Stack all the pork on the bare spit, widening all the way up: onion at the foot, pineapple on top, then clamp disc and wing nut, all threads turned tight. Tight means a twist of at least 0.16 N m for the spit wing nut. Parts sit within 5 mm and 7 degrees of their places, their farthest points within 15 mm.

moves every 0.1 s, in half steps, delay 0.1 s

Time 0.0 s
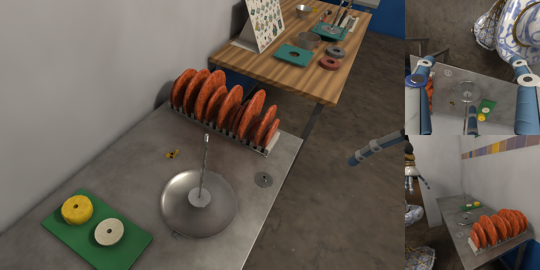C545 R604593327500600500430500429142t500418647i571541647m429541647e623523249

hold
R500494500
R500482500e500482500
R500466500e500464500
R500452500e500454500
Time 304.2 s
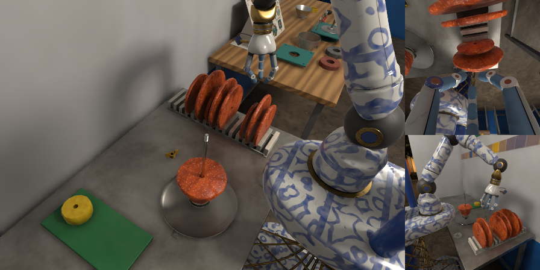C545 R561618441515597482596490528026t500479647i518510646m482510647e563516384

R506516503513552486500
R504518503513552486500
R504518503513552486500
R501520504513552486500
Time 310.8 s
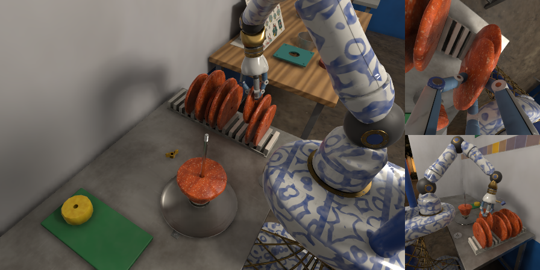C545 R559631436523596486581473447004t500482646i506504646m495504646e548525381

R467390451496496499500
R471404449492490500500
R475422450487482504500
R479448453480470506500
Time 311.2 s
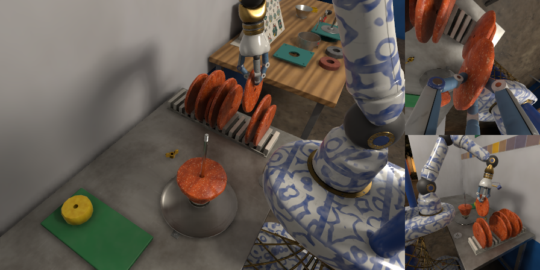C545 R552609426523596484583472452004t500482646i506504646m495504646e558514367

R482468456476460509500
R482478458471456511500
R484482458471456513500
R485484462471454515500
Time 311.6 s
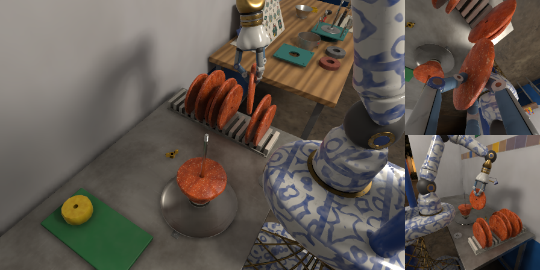C545 R549603416522594474595473482004t500482646i506504646m495504646e565510365

R487484465470454517500
R486484467472456519500
R486484469472458519500
R486484469471458521500
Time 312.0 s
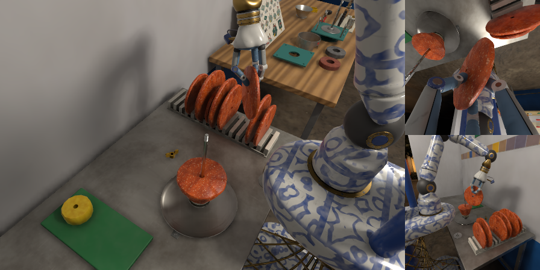C545 R545600409521590463597486519004t500482646i506504645m495504646e567509366

R485484471473458523500
R485484473473458525500
R485482473473458525500
R483482472472460527500i473484477
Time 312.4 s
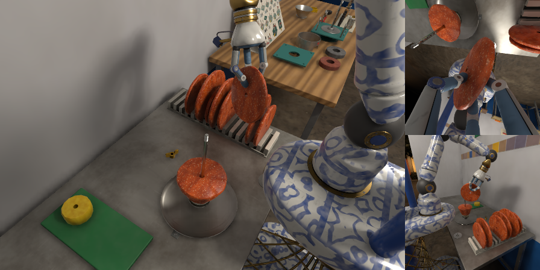C545 R542596402519585452587508549004t500482646i505504645m495504646e568509368

R481480470472460529500
R485480473474462529500
R484482477475464532500
R485484483475464534500
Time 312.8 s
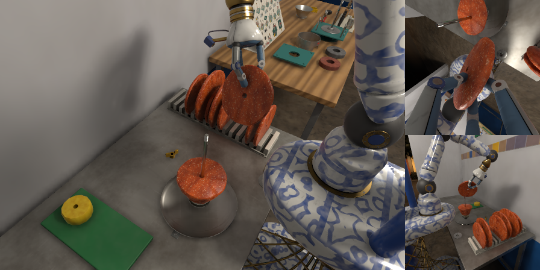C545 R538592396517580442565535567004t500482646i505504645m495504646e568510370

R487486485473464533500
R486488487475466536500
R486488487477468536500
R489488486476466538500
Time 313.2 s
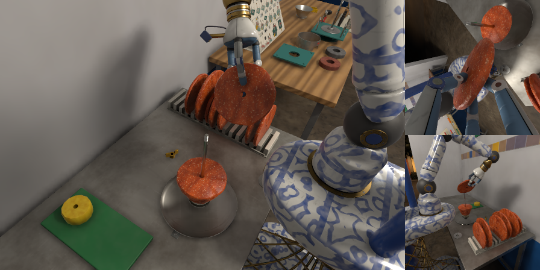C545 R535589392514573433535560572004t500482646i505503645m495503646e567511372

R488490487476468538500
R488490489476470540500
R487488491477470542500
R487488491477472544500
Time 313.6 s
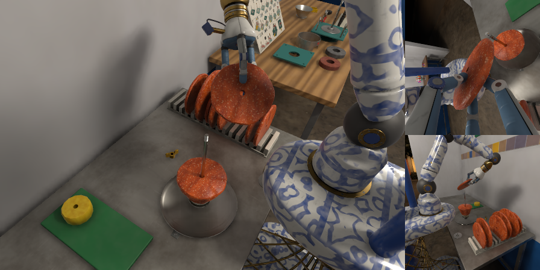C545 R532587390511565425499576565004t500482646i506503645m495503646e566512375

R487492491477472542500
R489492492479474543500
R489492492481476545500
R489492492481478547500
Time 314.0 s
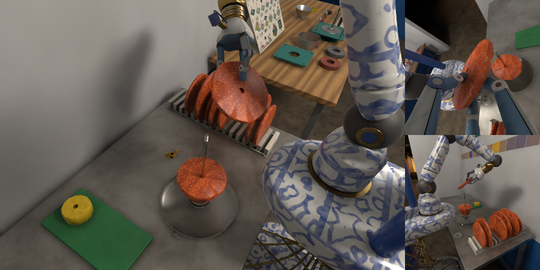C545 R530585388507556418462578550004t500482646i506503645m496503646e565513379

R489494494481478547500
R489494494481480547500
R489494494482480549500
R489496494482482549500e493510513
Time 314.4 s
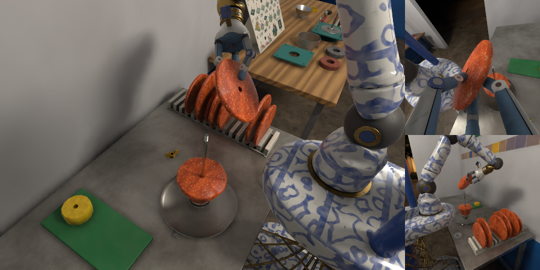C545 R527584386503547412431565532004t500482646i506503645m496503646e565515382

R489498494482484551500
R489498494484486550500
R491498494486486552500
R491500494486488552500
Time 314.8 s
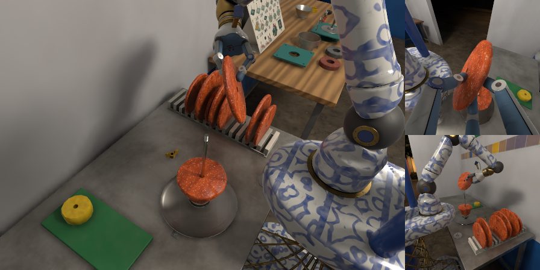C545 R525583384498537407409537517004t500482646i506503645m496503646e564516385

R491502494486488552500
R491504494488490553500
R491506492488492553500
R489508492489494555500e511510529
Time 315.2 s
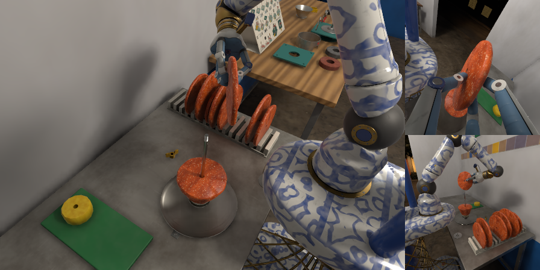C545 R522584383493527404400501507004t500482646i506503645m496503646e564518389

R487508491489496555500
R489510492491498555500
R490514490492498553500
R492514488493500554500
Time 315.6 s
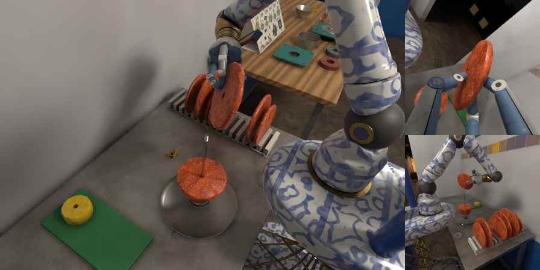C545 R520586381488517402408462505004t500482646i506503645m496503646e566521395

R492516490493502556500
R494518491495502556500
R494520489495502556500
R494522489495506554500
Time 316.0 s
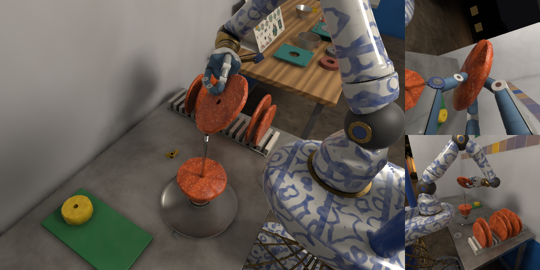C545 R518589379482507402430429508004t500482646i506503645m496503646e566524400

R493524486497508555500
R493524486497508555500
R493528484499508555500
R495532483500510553500
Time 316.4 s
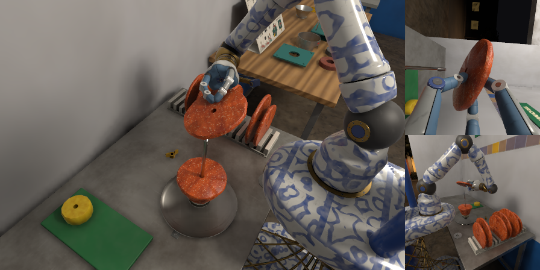C545 R516594376477497403463408512004t500482646i506503645m496503646e565529405

R495532483500512551500e511534539
R494528487502510543500e515534540
R496524491502508533500e515532536
R499518494500504518500e513524527
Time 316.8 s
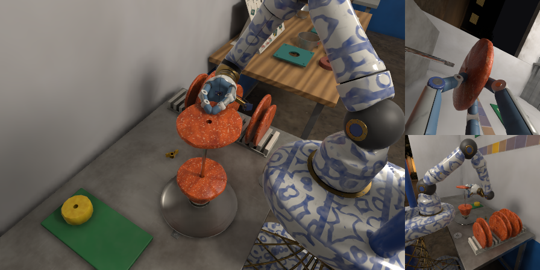C545 R515600373472489404497401512004t500482646i506503645m496503646e567536413

R501510496500502508500e513516519
hold
R500500500500500502500
hold
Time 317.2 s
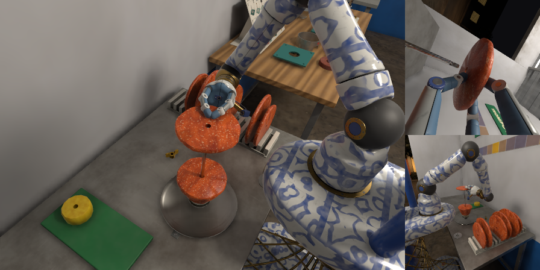C545 R515603372472488405503401512004t500482646i506503645m496503646e569540417

hold
hold
R500500500
R500504500
R500508500498500500500
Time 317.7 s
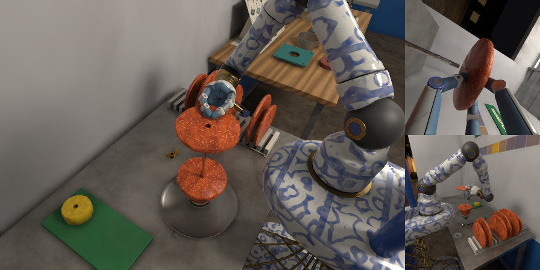C545 R514603372472488405504401512004t500482646i506503645m496503646e569540417

R500510500
R498512500498500500500
R498512500
R500512498
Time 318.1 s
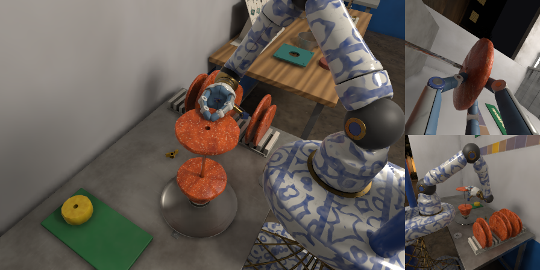C545 R514605372472487405503401513004t500482646i506503645m496503646e568542418

R500512498
R500508500502500498500
R500502500509500496500
R500500500515500495500
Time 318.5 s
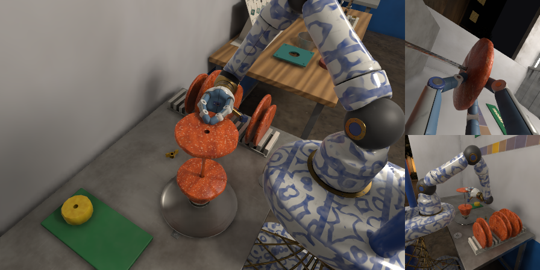C545 R514607372472488405503401512004t500482646i506503645m496503646e567544419

R500502498520500494500
R500504500524500494500
R500504498526500493500
R500504498524500492500
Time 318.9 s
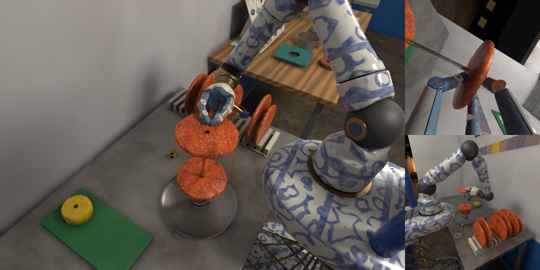C545 R514608372471501404499400499004t500482646i505504645m496503646e568537415

R498504498524500492500
R498504500520500494500
R500504500515500497500
R500504500509500498500
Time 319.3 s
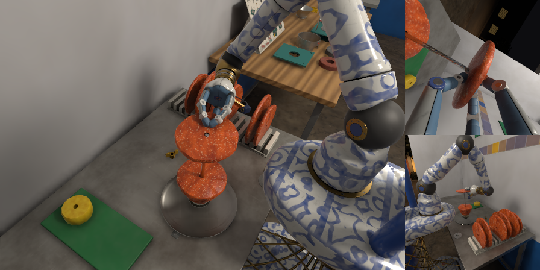C545 R514609371472517406494401484004t500482646i505504645m496504646e569530409

hold
hold
Rt500519490i479487484m522486483
Rt500507497i492495495m508495495
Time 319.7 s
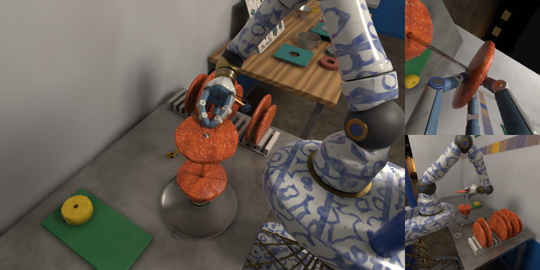C545 R514609371472520406493402481004t500482646i505504645m496504646e570529408

Rt500499500i501500500m499500500
Rt500499500i501501500m499501500
R500502500t500499500i501501500m499501500
Rt500498499i502500499m499500499
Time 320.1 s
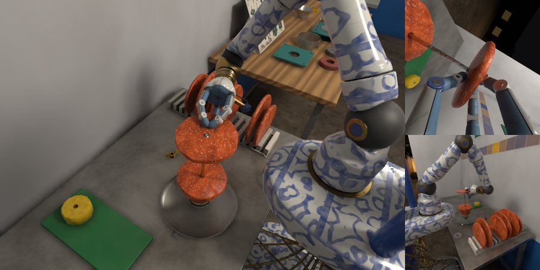C545 R514609372472520406493402481009t500480647i507506646m493505647e570529408

Rt500495499i506502499m494502499
Rt500489499i516507500m483508499
Rt500485500i524512500m475512499
Rt500483501i522512501m478512501
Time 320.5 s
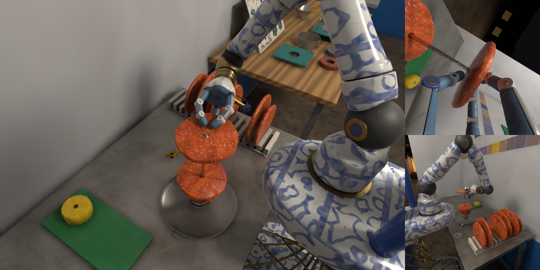C545 R514609372472521406493402481027t500472646i516509645m485509646e570529408

Rt500483500i518510501m482510501
Rt500482500i515508501m485509501
Rt500482499i515508500m485509500
Rt500482500i515509500m484509500
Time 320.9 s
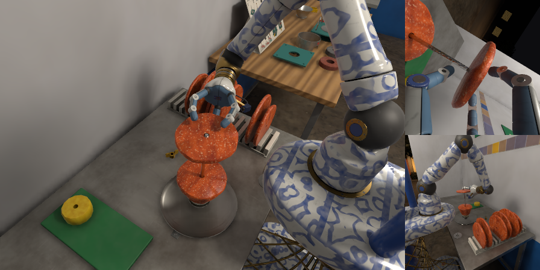C545 R514609372472521406493402481075t500451647i538522647m462522647e570529408

Rt500484500i515509500m485509500
Rt500491500
Rt500497500
Rt500502500
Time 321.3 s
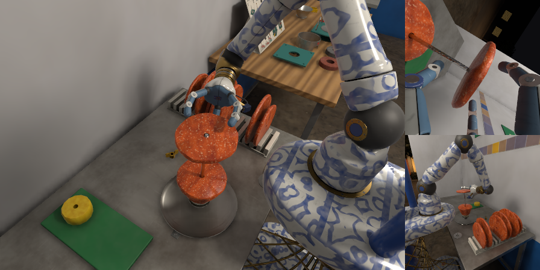C545 R514609372472521406493402481111t500433647i554531647m446531647e570529408

Rt500503500
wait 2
R500502500
hold
R500502500504500499500
R500500502511500498500
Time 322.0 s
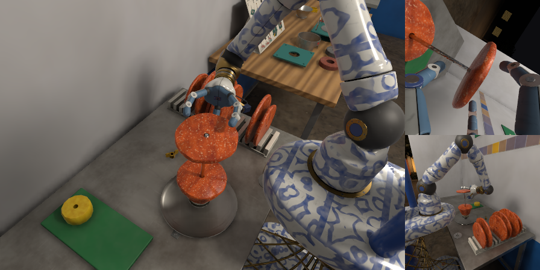C545 R514610372472521406493402480111t500436647i555532647m445532647e569529408

R502500502513500496500
R502500502513500496500
R500500502515500495500
R500498500517500495500
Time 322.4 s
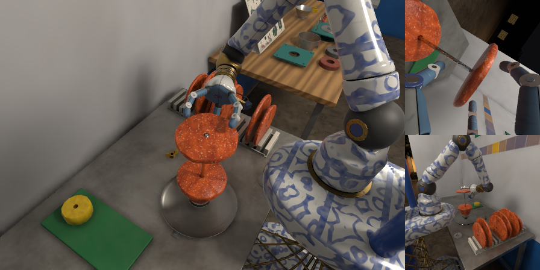C545 R514610372473530409490405472111t500436647i555532647m445532647e570526405

R500498500517500495500
R500500500519500496500
R500500500520500494500
R500498500522500494500
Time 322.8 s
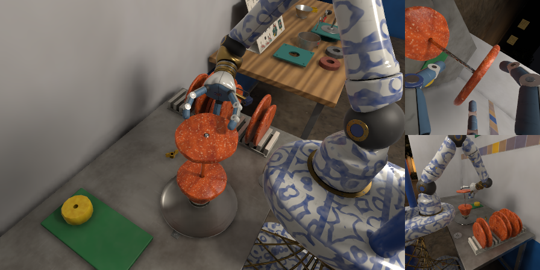C545 R514611372474543413487410459111t500436647i555532647m445532647e571521399

R500498500522500494500
R500498500522500494500
R500498500522500494500
R500498500524500492500
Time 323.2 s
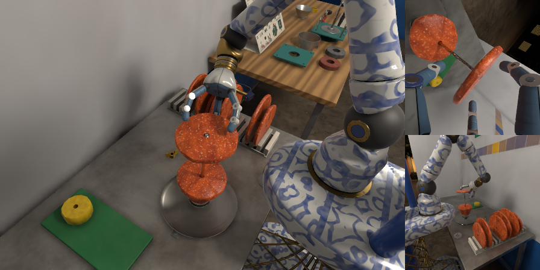C545 R514611373476557421483418446111t500436647i555532647m445532647e573516392

R500498498524500492500
R500496498524498494500
R498496498524498494500
R498496498524500492500
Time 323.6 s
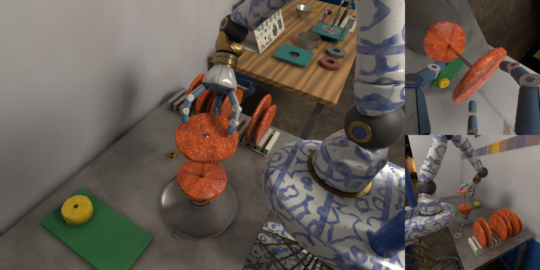C545 R515611373480570432480429433111t500436647i555532647m445532647e575511384

R499496496522500492500
R501496496522500494500
R499496496522500494500
R499496496522500494500
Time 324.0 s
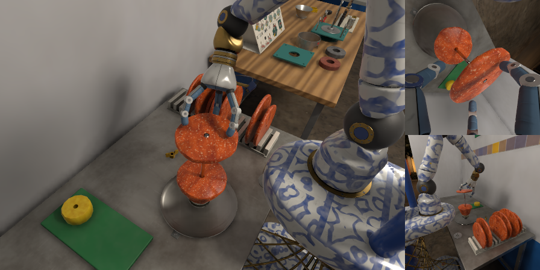C545 R515610373483581444476442422111t500436647i555532647m445532647e578508376

R499496496520500494500
R499496496519500496500
R497494493519500496500
R498494491517500495500
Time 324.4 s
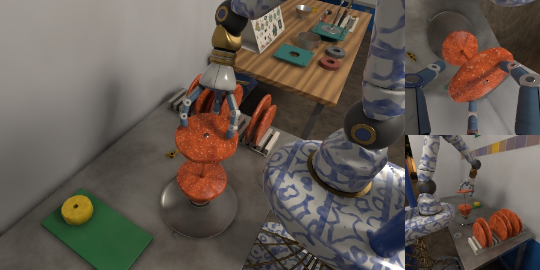C545 R514610372487589456474454415111t500436647i555532647m445532647e580506370

R499494494515500495500
R499494494515500495500
R497494493513500496500
R497496493511500498500
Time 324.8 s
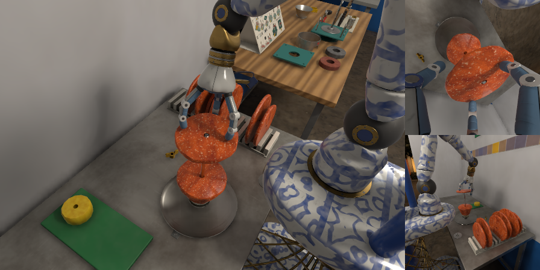C545 R514609371490594467473465410111t500436647i555532647m445532647e582505366

R498502498506498499500
R500506500
R502512502
R502516502
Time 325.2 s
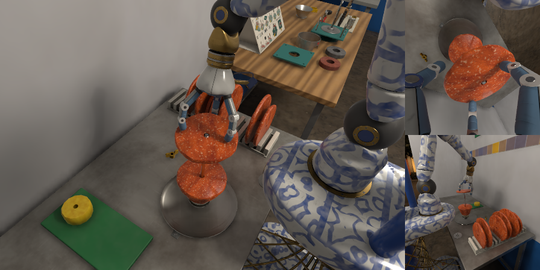C545 R514609370491595470473469409111t500436647i555532647m445532647e582504364

R502518502
R502522502m500498500
R502520502i500497500
R502518502i500495501m501495501
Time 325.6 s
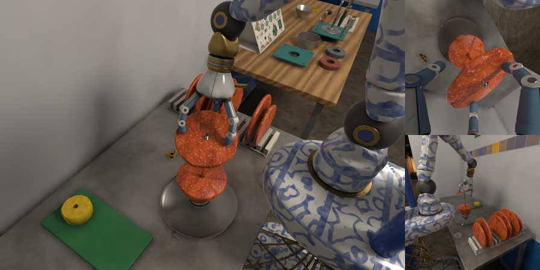C545 R514612371491595469473468409115t500436647i556537646m444536646e581505366

R500516500i498493501
Rm502492502
R500514500i497491502
Ri496490502m503490502
Ri496489502m504489501
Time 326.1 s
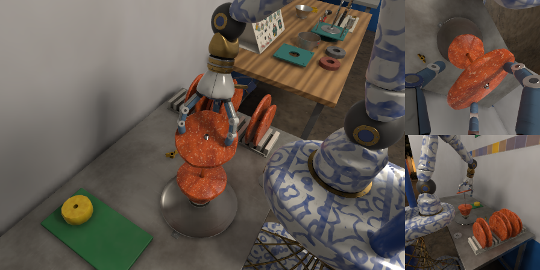C545 R514612371490594468473467410118t500436647i557538645m443538646e580505367

R500506500i495488502m504488501
R500500500i495486503m504487502
R502490502i495486503m504487502
R503482505i495485502m505488502
R501484504
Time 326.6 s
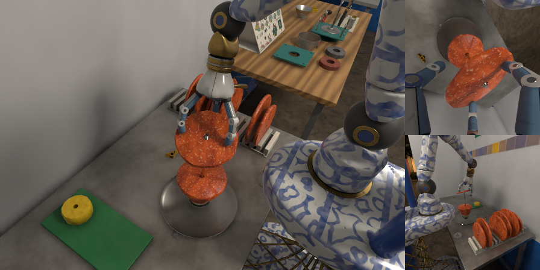C545 R514611370491595469473468409113t500436647i556533647m444532647e581505366

R500492502502500498500i497493500
R500502500i499496500m501497500
R500510500i501498499m498501499
R500516500i502500499m498502499
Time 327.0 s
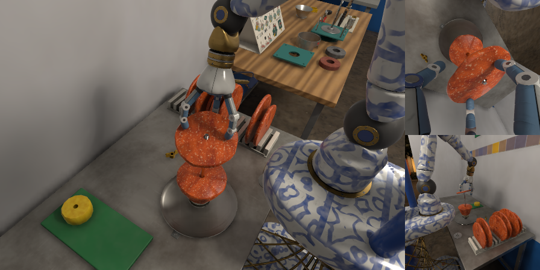C545 R514609371491595470473469409103t500436647i553522648m447524648e582505365

R500518500i502502499m498506499
R500520500i503505500m497504499
R500520498i503506500m497505499
R501518496i503507500m498505500
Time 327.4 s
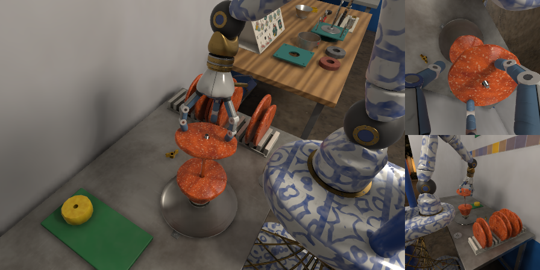C545 R514612372491595470473469409106t500436647i554522646m445527647e580505366

R499514496i503507500m499505500
R498510498i502507500m500506500
Ri501507500
Ri499507500m500504500
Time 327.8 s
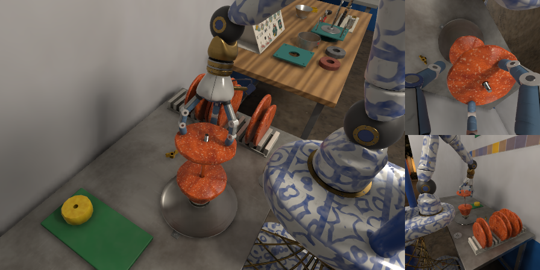C545 R514614371491595470473469409112t500436647i557529646m444531646e579505367

hold
Ri498503500m501501501
R500512498i498500500m501499501
R500526498
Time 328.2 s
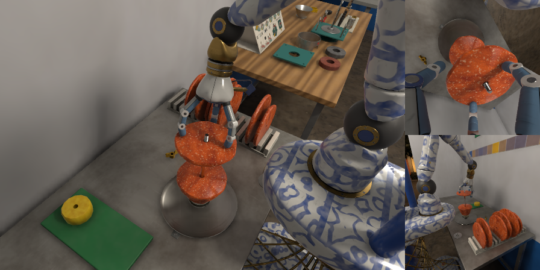C545 R514615371491595470473469409115t500437647i556536646m444535646e579505367

R498550498i498498501m502497501
R500570500
R500584500i497495501m503495501
R500590498i497491501m503493501
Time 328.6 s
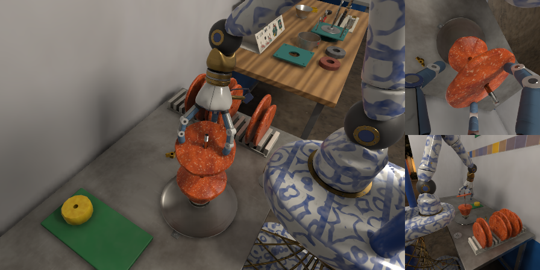C545 R514623371491595469473468409118t500436647i557540646m443537646e575507371

R500590498i496489502m504492501
R500586498i496488502m504491501
R500576498i494490502
R502564500i494489502m504491501
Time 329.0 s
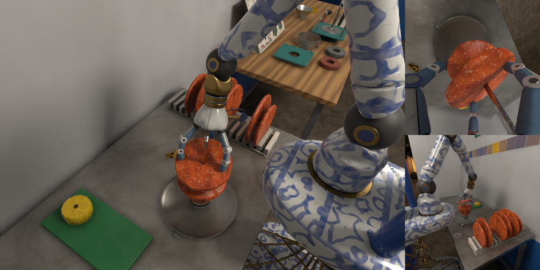C545 R514639370491595469473467409117t500436647i557538645m443536646e565514379

R502548500i494488502m505491501
R502538502i494487502m505491502
R502524502i494488501m506492501
R502516502i494490501m506493501
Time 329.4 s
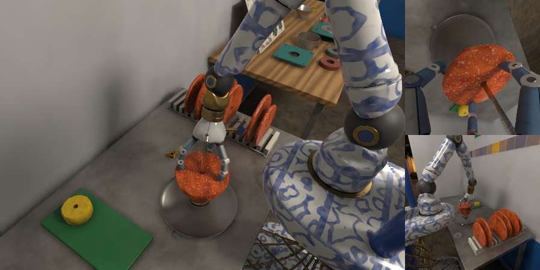C545 R514648370492595469473468409113t500436647i556533647m443532646e559519384

hold
R500512502
Rm507492502
Ri494492501
hold
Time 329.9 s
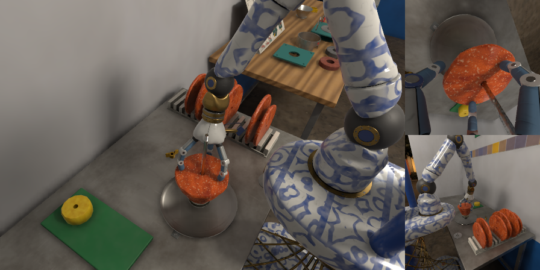C545 R514649370491595469473468409112t500436647i556531646m444533646e559519385

R502506502
R503498507m507491501
R506482520m508491501
R510466534t500502500i495497500m504496500
R516452554502504498500t500508500i495501499m503501499e536474485
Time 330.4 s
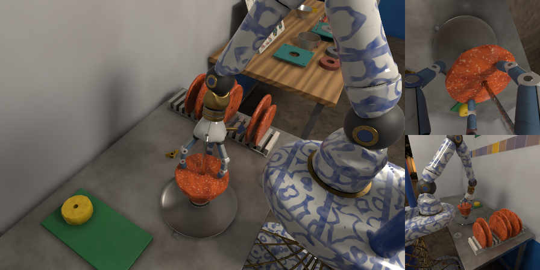C545 R514647372491595470473468409103t500436647i551525647m449526647e560518384

R521446571502508498500t500512500i492500499m506500499e542474486
R521446582503516496500t500511500i489496499m510497499
R520450585501524494500t500509500i489495500m511495500
R518454585502536492500t500507500i489494500m511494500
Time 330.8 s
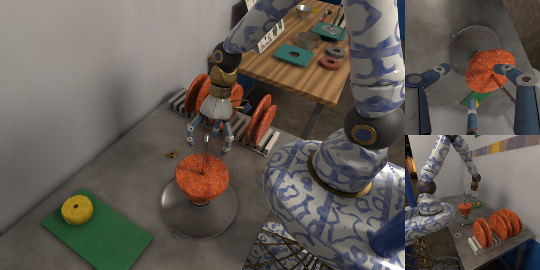C545 R518637385490595472467470410087t500447647i543525646m455525647e569513382

R515456580504544491500t500507500i490494500m511494500
R513456578504548491500t500510500i490494500m511494500
R513458580504548491500t500512500i490494500m511494500
R514460584504548491500t500512500i490495500m510494500
